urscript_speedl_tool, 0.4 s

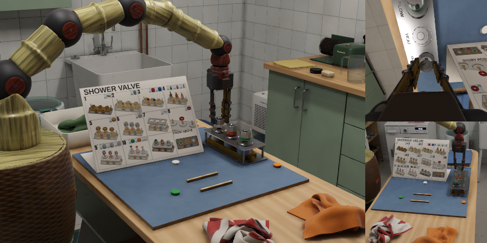R 144 630 1893, 1 100 0, -90 1 -43, 38. Base. Camera 755, 0 32 95, 100 -1 0

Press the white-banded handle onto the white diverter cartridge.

speedl(in_tool([0.001, 0.002, 0.022, 0.00, 0.00, 0.00]), a=5)
rq_move(200)
set_base([0.000, 0.000, 0.000])
